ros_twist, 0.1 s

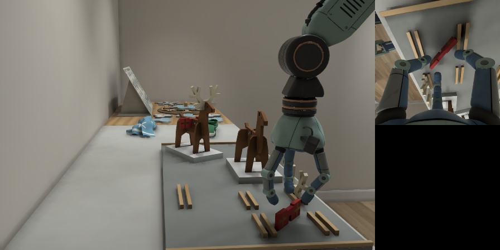R 381 -36 73, 0 -1 -100, 81 -59 0, 52, tips 0 -23 147, 40 23 146, -28 16 147. Camera 612 585 322, -5 -98 -19, -100 5 0

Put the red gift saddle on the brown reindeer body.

twist: {linear: {x: 0.002, y: -0.006, z: -0.058}, angular: {x: 0.00, y: 0.00, z: 0.00}}
gripper: {position: 0.052}
thumb: {thumb_x: 0.000, thumb_y: 0.000, thumb_z: 0.000}
index: {index_x: 0.000, index_y: 0.000, index_z: 0.000}
middle: {middle_x: 0.000, middle_y: 0.000, middle_z: 0.000}
